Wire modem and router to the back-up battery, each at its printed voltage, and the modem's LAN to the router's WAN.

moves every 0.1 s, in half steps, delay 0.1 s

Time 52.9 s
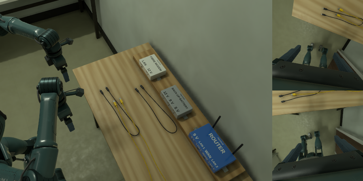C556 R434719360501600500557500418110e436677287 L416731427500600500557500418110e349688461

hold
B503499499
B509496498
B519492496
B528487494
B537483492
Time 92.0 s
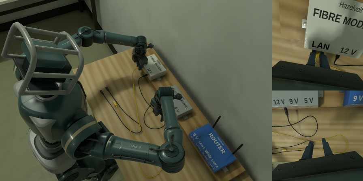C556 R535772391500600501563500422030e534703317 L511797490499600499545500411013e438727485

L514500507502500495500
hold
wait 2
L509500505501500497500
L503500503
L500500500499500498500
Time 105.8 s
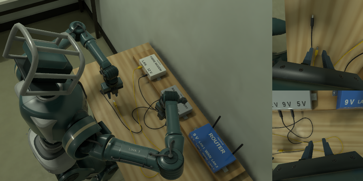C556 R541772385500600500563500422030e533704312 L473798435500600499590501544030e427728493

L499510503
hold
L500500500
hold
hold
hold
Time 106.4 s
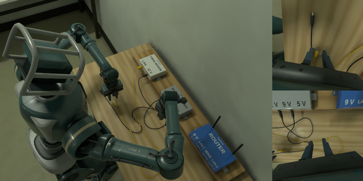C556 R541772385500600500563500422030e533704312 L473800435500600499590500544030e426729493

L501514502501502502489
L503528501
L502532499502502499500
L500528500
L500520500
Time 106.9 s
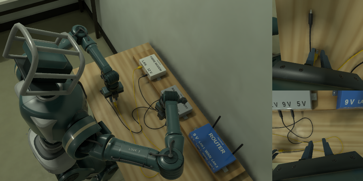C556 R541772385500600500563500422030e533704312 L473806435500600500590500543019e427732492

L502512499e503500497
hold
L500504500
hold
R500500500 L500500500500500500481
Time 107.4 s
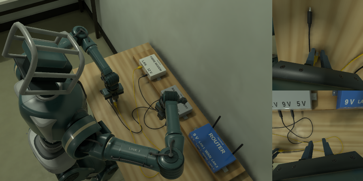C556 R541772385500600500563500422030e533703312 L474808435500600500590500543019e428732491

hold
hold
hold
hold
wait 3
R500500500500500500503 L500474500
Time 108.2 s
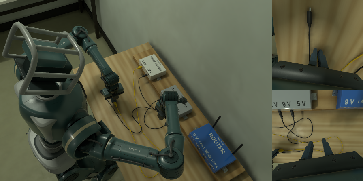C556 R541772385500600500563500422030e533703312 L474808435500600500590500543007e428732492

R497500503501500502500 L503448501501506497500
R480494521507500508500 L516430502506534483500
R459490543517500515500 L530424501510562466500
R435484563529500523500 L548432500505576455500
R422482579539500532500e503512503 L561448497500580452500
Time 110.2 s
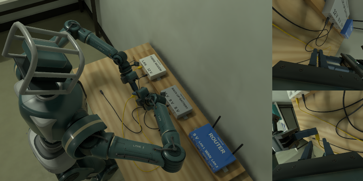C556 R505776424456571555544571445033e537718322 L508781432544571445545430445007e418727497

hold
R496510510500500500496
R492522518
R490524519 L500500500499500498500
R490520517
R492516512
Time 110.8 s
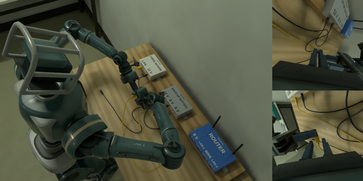C556 R504779427455571555544571445029e537719326 L508781432544571445544429445007e418728497

R494512507
R497506503
hold
hold
R500500500500500500470
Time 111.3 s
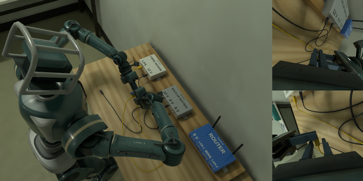C556 R502782429456571555544571445029e538720328 L508781432545571445544429445007e418728497

hold
hold
hold
hold
hold
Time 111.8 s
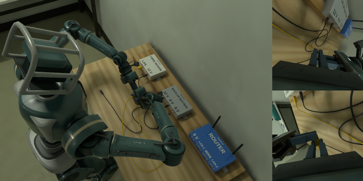C556 R502782429456571555544571445013e538720328 L508781431545570445544429445007e418728497

hold
hold
L498500501500500500515
hold
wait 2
L494490507500500500508
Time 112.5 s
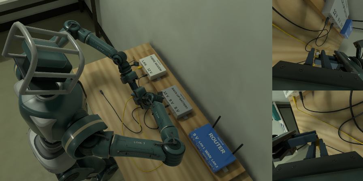C556 R502782429456571555544571445013e538720328 L508781432545570445544429445022e418728497

L484472519
R509500490497500499500 L466458540503500503500
R529502471494502496500e498488473 L449456560509500507500
R552506448491504493500e495482455 L435462574516500513500
R567508432485504489500 L427476581524500521500
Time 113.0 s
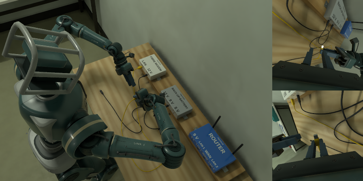C556 R509782423458574553545567441013e537718323 L497772444541576450548435441030e406720502

R578510421481504486500 L419490587530500527500
R582512419478506483500 L417500588534500529500e458456504
R583512417475506482500 L417504592536500531500e460456501
R583512417475508482500e486482460 L415506593537502532500e463462500
R583510417475508482500 L417506588534502531500
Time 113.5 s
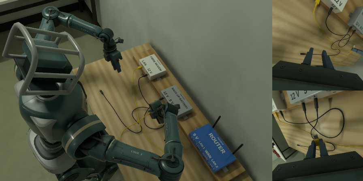C556 R528785403471587540550549428013e534715311 L477771466522594474559466427030e395711503

R585510416473506481500 L425504580530500527500
R583512417471506482500 L437506569525500520500
R583508417474508483500 L450504557519500516500
R583508417474508483500 L461502542513500512500
R583508417474508485500e493490488 L475500528507500508500
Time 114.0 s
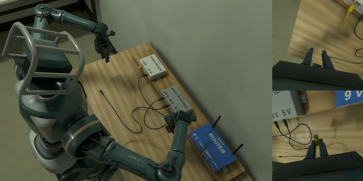C556 R550787379489598519549522416013e530713303 L460772485502600497563496422030e386708503

R580508420477506486500 L486500514
R578508421480504489500 L494502507
R567506432485504491500
R554504446491502493500
R540504460
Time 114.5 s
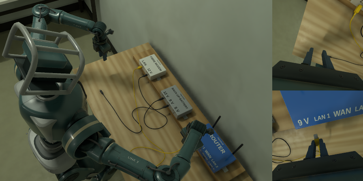C556 R570789358499600502546502411013e529713300 L457772488500600500563499422030e383708503

R527504472497500499500
R516502485
R507500495
R502498499
hold
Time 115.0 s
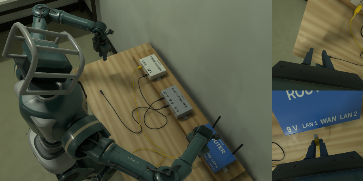C556 R576790353500600500546500411013e528714299 L457772488500600499563499422030e383708503

hold
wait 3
R510512483
R521524468
R525530460
R524526464
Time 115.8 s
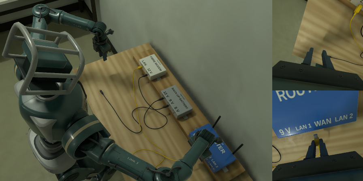C556 R579794347500600500546500411013e528715298 L457772488500600499563499422030e383708503

R521518478
R519510492
R515504500e509494516
R510502504
R509500505 L500500500
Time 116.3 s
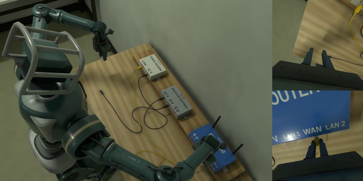C556 R584797345500600500547500411013e529715301 L457772488500600499563499422030e383707503

R509500505
R511500506502500499500
R513498505503500497500
R511498506
hold
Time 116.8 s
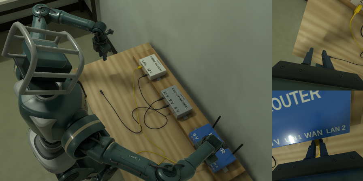C556 R585797346500600501547501412013e530715303 L457772488500600499563499422030e384707503

hold
R511498506
R516500508
R520500511
R522500511502500495500
R519500510
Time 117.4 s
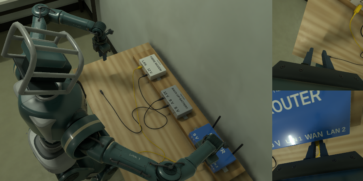C556 R586797346499600500546501411013e531715304 L457772488500600500563499422030e384707503

hold
hold
R509500505501500497500
R503500503499500498500
R501500502
R500500500
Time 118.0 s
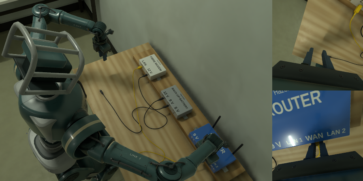C556 R587797346500600500546500411013e531715304 L457772488500600499563499422030e384708503

R498500501
hold
hold
R498500501501500502514
hold
hold
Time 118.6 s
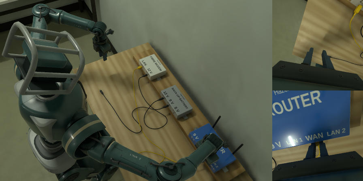C556 R587797346500600500546500411016e531715304 L457772488500600499563499422030e384707503

hold
R498486496 L491500510
R494460496 L475500529
R471448503500496500500 L457500552
R436454517500488500500 L441500572
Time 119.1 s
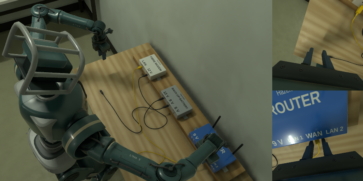C556 R586793346500600500546500411027e530714302 L455772491500600499563499422030e381708503

R414472537500480500503 L437500578
R407488557500476500500 L438500575e445506486
R406498573500472500500e502492506 L445500566
R406502577501470502500e510486520 L457500554
R408502576501468502500 L466500540
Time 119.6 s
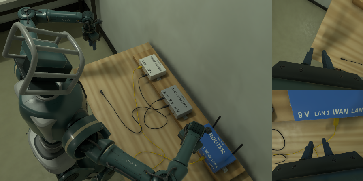C556 R564786358501600500562500422030e526713296 L439772511500600499563499422030e364711500

R410502576501466502500 L478500526
R408502576501464502500 L489500515
R408502576501464502500 L494502507
R410502576501464502500
R411502577500462500500e526482585 L500500500
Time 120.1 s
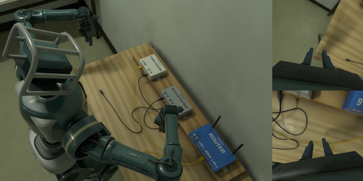C556 R540787379500600500584500446030e532710308 L434772517500600500563500422030e361713498

R410504576500460500500
R410502576501460502500 L500500500502500499500
R410502576501460502500
R411502577500460500500
R410502576500462500500e493496615
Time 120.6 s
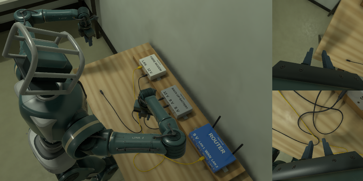C556 R515787401500600500598500480030e537707334 L433772517500600501563500422030e360712498

R412502575501462502500e483496613
R412502575501462502500e475502609
R411502577503464501500e468508606
R411502577502464499500e457508606
R411502577500466500500
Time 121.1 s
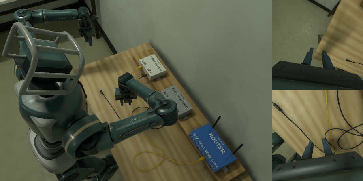C556 R490788422500600500599500516030e532707365 L434772517500600501563500422030e360712498

R412502577500468500500
R412504577503470501500
R415510571503472501500
R419518567502476499500
R436530554500482500500
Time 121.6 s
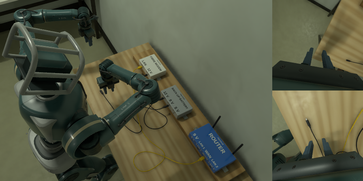C556 R464790445500600500588500547030e511714395 L434772517500600501563500422030e360712498

R459542536501486502500
R482542518503492501500
R494534507 L502500499
R501522502
R502510499500500500500
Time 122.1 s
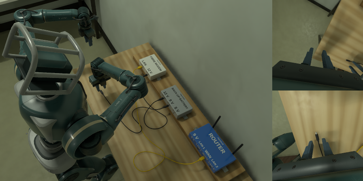C556 R456799452500600500584500555030e505720401 L434772517500600501563500422030e360712498

hold
hold
hold
hold
R500514500500500500490
R500528500
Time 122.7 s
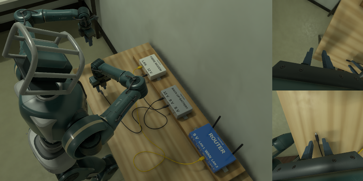C556 R456801452500600500584500555027e505721401 L434772517500600501563500422030e360712498

R499532498
R499528498
R500520500
R502514499
hold
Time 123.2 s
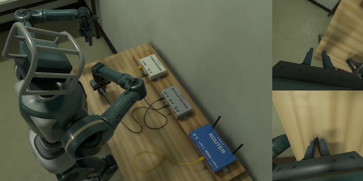C556 R456807452500600500584500555020e504725401 L434772517500600501563500422030e360712498

R500502500
R500500500500500500480
hold
hold
hold
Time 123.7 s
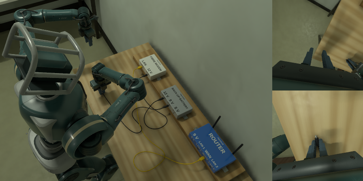C556 R456808452500600500584500555010e504725401 L434772517500600501563500422030e360712498

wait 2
R500472500
R504442498500504500500
R524426484500514500500e531446481
R547426468500526500500
R572446453500534500500
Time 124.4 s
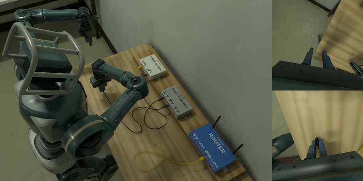C556 R460795449500600501587500549010e510715396 L434772517500600500563500422030e360711498

R587470443498538501500
R592490439498540501500
R594498438497544499500
R594502438497546499500
R594502440498548501500
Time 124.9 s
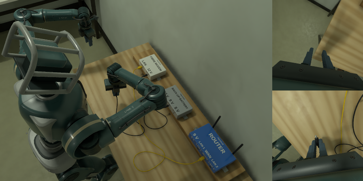C556 R481789435500600501599500516010e525710379 L434772517500600500563500422030e360712498

R596502439498548501500e539488411
R594500438499550498500
R594500438499550498500
R594500440498550501500
R594502440498550501500
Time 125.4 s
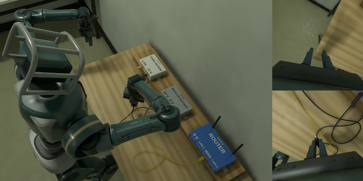C556 R509790416500600500594500466010e537708349 L434772517501600501563500422030e360712498

R594502440499548498500
R594500440499546498500
R594500440500544500500e498498425
R594502440500542500500
R594502440499540498500
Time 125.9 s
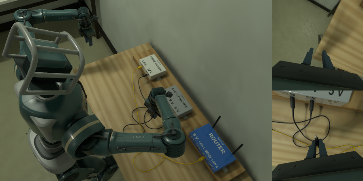C556 R535790399499600500570501428010e537709327 L434772517500600500563500422030e360712498

R592500441499536498500
R583500445500528500500
R572500453500520500500
R560502462499512498500e496498484
R543502474
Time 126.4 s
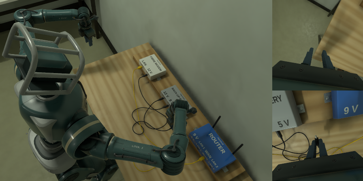C556 R556790385499600501549501413010e535711317 L434772517500600501563500422030e360712498

R527500482
R511500491
hold
hold
hold
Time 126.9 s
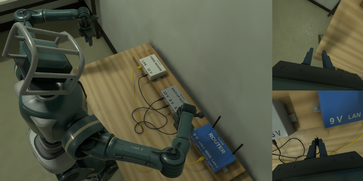C556 R562790381500600500547500412010e535711315 L434772517500600501563500422030e360712498

hold
R511506485500502500500
R519514468
R524520458
R525520455
R525518460500502500500
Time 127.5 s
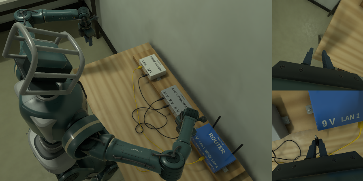C556 R566793374500600500546500411010e533713311 L434772517500600501563500422030e360712498

R524514469
R520508481
R517504493
R512502502
R509500505
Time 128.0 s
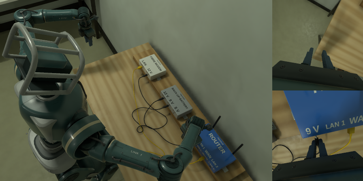C556 R572796368500600500545500411010e533714309 L434772517500600501563500422030e360712498

R509500505
R510500504
R513500505
R514500507501500497500
R511498506
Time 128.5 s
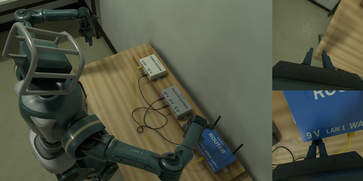C556 R574796369499600500546500411010e534715312 L434772517500600501563500422030e360712498

R510498504
hold
hold
R511498506
R514500507
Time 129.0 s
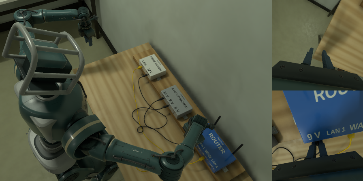C556 R574796369499600500546500411010e534715313 L434772517500600501563500422030e360712498

R516500508502500495500
R516500508
hold
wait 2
R510500504501500497500
R503500503
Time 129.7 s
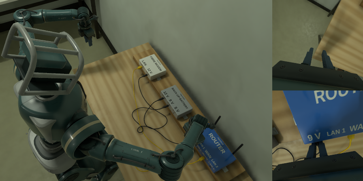C556 R575797370500600500546500411010e534715313 L433772517501600501563500422030e360712498

R500500500502500499500
R498500501
R498500501500500500500
hold
hold
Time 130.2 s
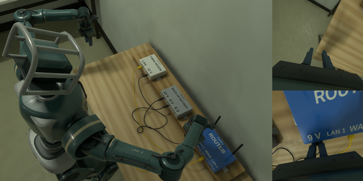C556 R575797370500600500546500411010e534715313 L434772517500600501563500422030e360712498

R498500501500500500517
hold
hold
hold
hold
